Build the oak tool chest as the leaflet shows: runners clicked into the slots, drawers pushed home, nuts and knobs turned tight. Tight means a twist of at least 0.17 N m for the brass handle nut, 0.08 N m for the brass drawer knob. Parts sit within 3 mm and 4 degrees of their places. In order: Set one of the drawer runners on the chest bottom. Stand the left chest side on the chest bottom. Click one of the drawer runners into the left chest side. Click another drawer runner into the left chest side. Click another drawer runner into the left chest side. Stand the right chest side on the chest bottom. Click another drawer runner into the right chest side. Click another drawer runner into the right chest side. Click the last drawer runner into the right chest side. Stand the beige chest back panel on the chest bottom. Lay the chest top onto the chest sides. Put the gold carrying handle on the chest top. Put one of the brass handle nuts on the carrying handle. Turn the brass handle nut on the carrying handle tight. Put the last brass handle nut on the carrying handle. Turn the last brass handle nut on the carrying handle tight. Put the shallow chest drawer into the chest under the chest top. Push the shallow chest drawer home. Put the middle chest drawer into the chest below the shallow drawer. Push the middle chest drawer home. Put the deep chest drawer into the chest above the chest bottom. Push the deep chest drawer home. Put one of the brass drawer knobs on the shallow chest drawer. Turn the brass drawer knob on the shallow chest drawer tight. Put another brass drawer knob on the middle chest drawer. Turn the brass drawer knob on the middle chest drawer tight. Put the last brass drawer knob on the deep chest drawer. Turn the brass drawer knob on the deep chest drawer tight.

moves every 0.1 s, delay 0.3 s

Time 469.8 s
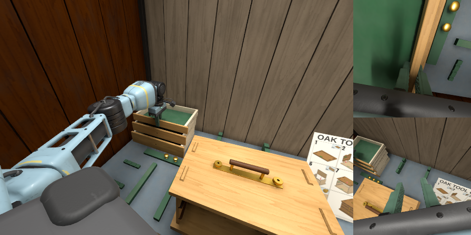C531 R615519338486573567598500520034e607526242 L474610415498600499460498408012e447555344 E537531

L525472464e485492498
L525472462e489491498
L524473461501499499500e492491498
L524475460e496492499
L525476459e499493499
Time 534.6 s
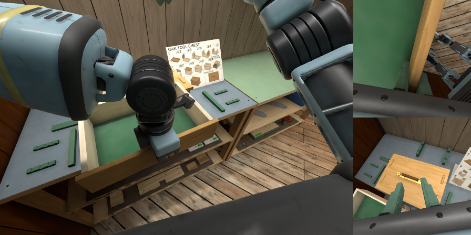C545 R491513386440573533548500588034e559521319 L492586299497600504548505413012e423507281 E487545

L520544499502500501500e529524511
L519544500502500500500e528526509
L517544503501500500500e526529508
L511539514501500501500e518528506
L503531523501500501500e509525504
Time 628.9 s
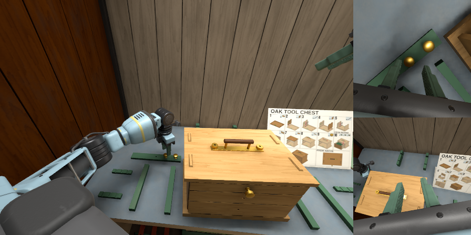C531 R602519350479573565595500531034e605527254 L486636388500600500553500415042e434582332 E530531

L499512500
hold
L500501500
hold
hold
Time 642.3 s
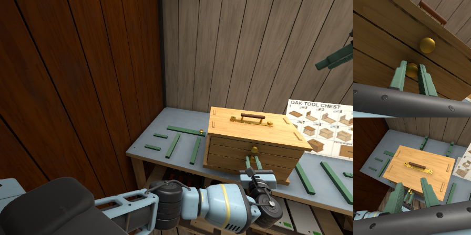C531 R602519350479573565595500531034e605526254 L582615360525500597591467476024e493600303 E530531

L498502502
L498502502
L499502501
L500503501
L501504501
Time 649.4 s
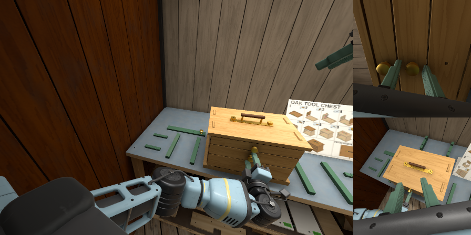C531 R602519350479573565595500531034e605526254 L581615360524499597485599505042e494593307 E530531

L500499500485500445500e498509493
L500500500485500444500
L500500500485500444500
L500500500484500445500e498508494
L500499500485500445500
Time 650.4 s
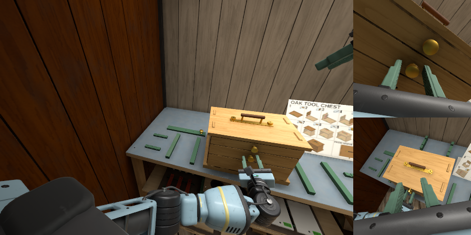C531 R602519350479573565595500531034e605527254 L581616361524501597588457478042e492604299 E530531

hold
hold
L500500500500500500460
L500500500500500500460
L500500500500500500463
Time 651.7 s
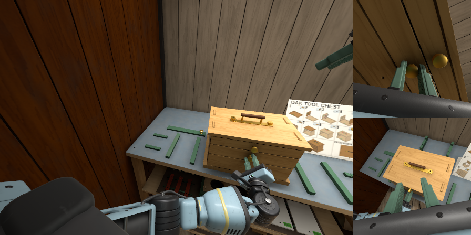C531 R602519350479573565595500531034e605527254 L581616361524501597559421486023e492606297 E530531

L500500501505500519500
L500500501509500532500
L500501501510500538500
L500501502510500538500
L500501502510500538500
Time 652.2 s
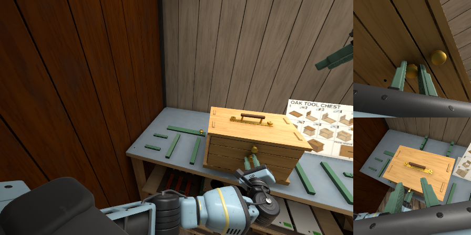C531 R602519350479573565595500531034e605527254 L581615361524500597573434482023e492605298 E530531

L500501501510500538500
L499502501510500538500
L499502502510500538500
L499501502510500538500
L499501502510500538500
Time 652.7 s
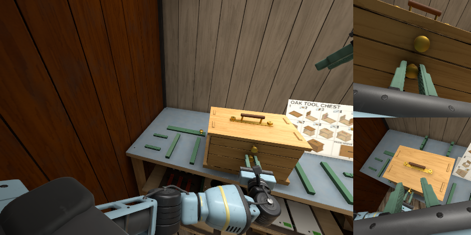C531 R602519350479573565595500531034e605527254 L582615361524500597597502476023e493603300 E530531

L499501502511500538500
L499500502511500537500
L499500502510499537500
L499500502510499538500
L500500502511500538500
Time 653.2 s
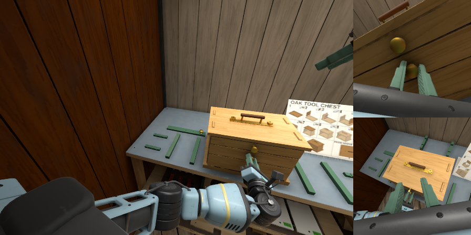C531 R602519350479573565595500531034e605527254 L582615361525499597570570483023e493600302 E530531

L500499502511500537500
L499499501511500538500
L500499501511500538500
L500499502511500538500
L500498501511500537500
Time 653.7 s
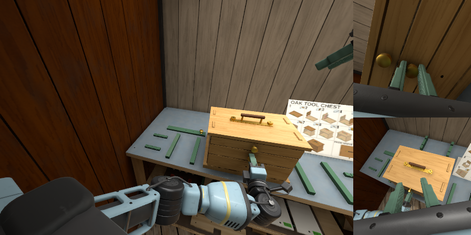C531 R602519350479573565595500531034e605526254 L582616361525499597507600499023e494597305 E530531

L500498501511500537500
L500498501511500537500
L501498501511500538500
L501498501511500538500
L501498501510501538500
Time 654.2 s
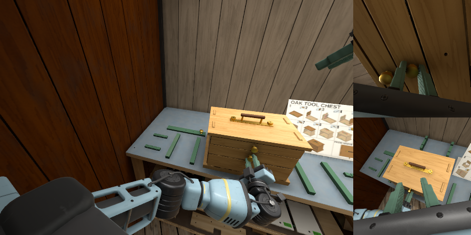C531 R602519350479573565595500531034e605526254 L582616361525500597439578516023e495594307 E530531

L501498501510501538500
L502498500511501537500
L502498500511501537500
L502498500511501538500
L501498500511501538500
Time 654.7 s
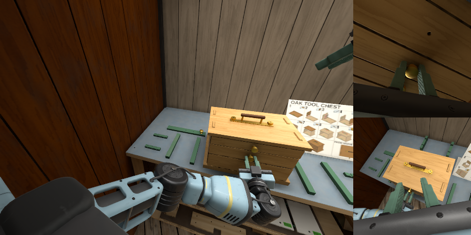C531 R602519350479573565595500531034e605526254 L582616361525501597404515524023e496590309 E530531

L502498500510501537500
L502499499510501537500
L502499499510501538500
L502499499510501538500
L502499499509501534500
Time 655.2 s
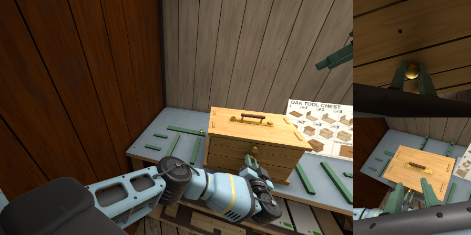C531 R602519350479573565595500531034e605527254 L582616361524501597419445520023e498585310 E530531

L502499499506501520500
L502500499502501507500
hold
hold
L502499499500500499519
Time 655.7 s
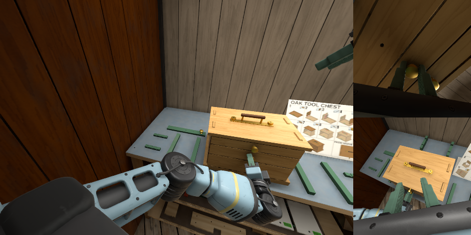C531 R602519350479573565595500531034e605527254 L581615362523500597460409510023e500581311 E530531

hold
hold
hold
hold
hold
L500501500498501495500
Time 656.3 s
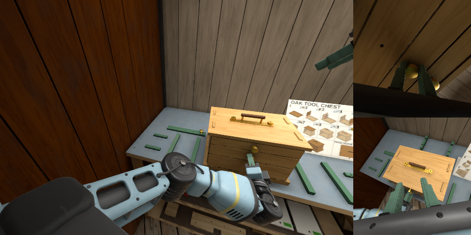C531 R602519350479573565595500531034e605527254 L581615361523500597460409509023e500581310 E530531

L501500500493501474500
L501499500488501454500
L500500499486501446500
L500500500485500445500e494512498
L500500500485500445500
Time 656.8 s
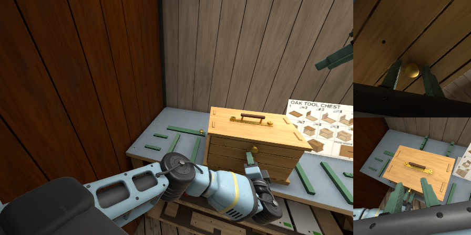C531 R602519350479573565595500531034e605527254 L582615361524500597445417514042e499582310 E530531

L500499500485499444500
L500500500485499444500
L500499500485500445500
L499499500485500445500e496510496
L500500500485500445500
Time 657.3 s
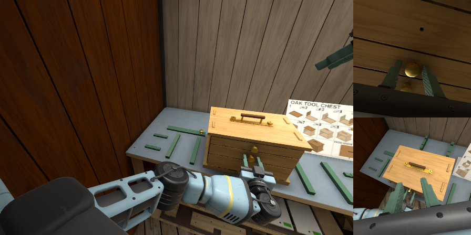C531 R602519350479573565595500531034e605527254 L582615361525500597404510525042e496590309 E530531

L500500500485500445500
L500500500485499444500
L500499500485499445500
L500500500485500445500e498508494
L500500500485500444500
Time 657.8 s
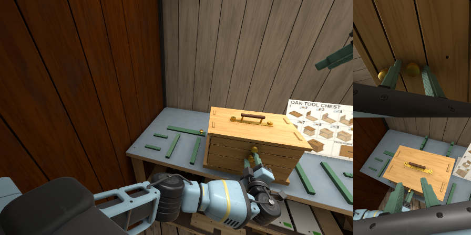C531 R602519350479573565595500531034e605527254 L582616361525500597463592510042e494597305 E530531

L500500500485500444500
L500500499485500445500
L499500500485500445500e499507494
L500500500485500444500
L500500500485500444500
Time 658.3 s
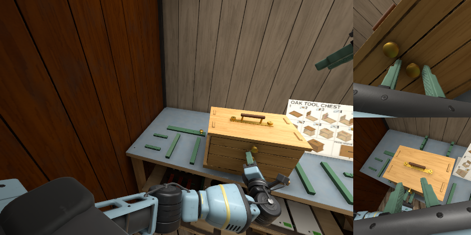C531 R602519350479573565595500531034e605527254 L582616361524500597562577484042e493602301 E530531

L500500500485500445500
L500499500485500445500e500505493
L500500500485500444500
L500500500487500449500
L499501500492500470500
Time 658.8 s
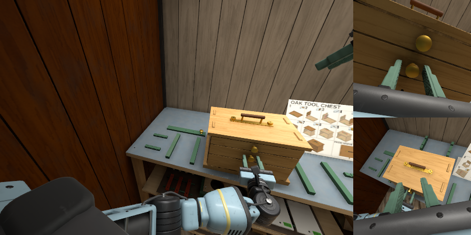C531 R602519350479573565595500531034e605527254 L582616361525500597595480476042e493606296 E530531

L500500500497500490500
hold
hold
L500500500500500501460
L500500500500500500460
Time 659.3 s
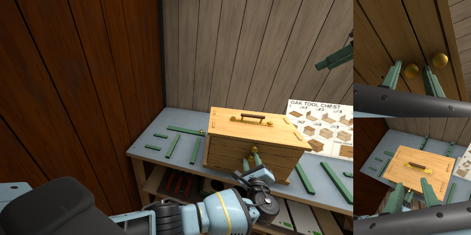C531 R602519350479573565595500531034e605527254 L582616361525500597559420485042e493608293 E530531

L500500500500500500460
hold
hold
hold
L500500501
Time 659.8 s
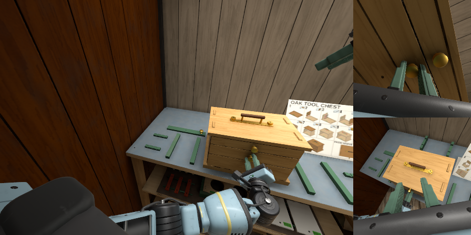C531 R602519350479573565595500531034e605527254 L582616361525500597559421485024e493608293 E530531

hold
L501500502
hold
L500500502501500504500
L500500501505500517500
L501500501509500531500
L501500502510500537500
L500500501510500538500
L500500501510500538500
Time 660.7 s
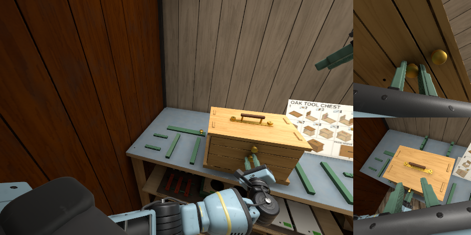C531 R602519350479573565595500531034e605527254 L582616361525500597572433482023e493608294 E530531

L500501502510500538500
L500501502511500539500
L500501501510500539500
L500501501510500538500
L500501502510500538500
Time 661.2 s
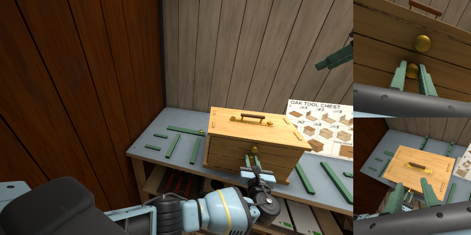C531 R602519350479573565595500531034e605527254 L582616361524500597597500476023e493606296 E530531

L499501502510500537500
L499501501511500538500
L499501501511500538500
L499500502510499538500
L499500502510499538500
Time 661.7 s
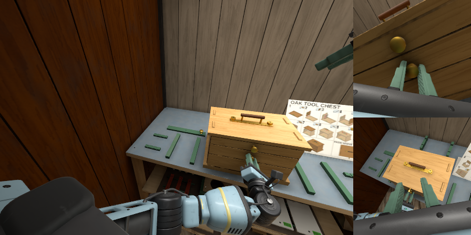C531 R602519350479573565595500531034e605527254 L582616361524500597571568482023e494604298 E530531

L499500502510500537500
L499500501511500537500
L500500501511500538500
L500499502511500538500
L500499502511500538500
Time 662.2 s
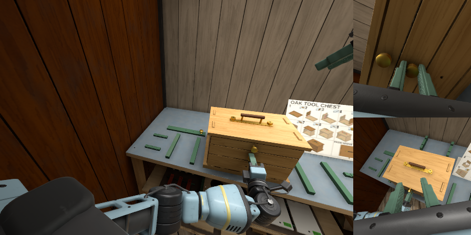C531 R602519350479573565595500531034e605527254 L582616361525499597508600499023e494602301 E530531

L500499501511500538500
L500499501511500538500
L500499501511500538500
L500499501510500537500
L501499501510500537500
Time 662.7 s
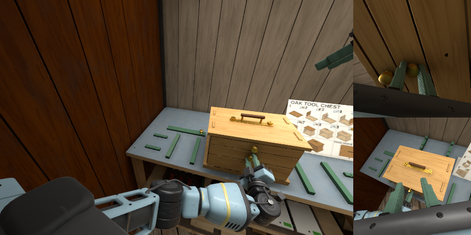C531 R602519350479573565595500531034e605527254 L582616361525499597441579516023e494599303 E530531

L501499500510501538500
L501499500510501538500
L501499500511501537500
L501499501511501537500
L502499500511501538500
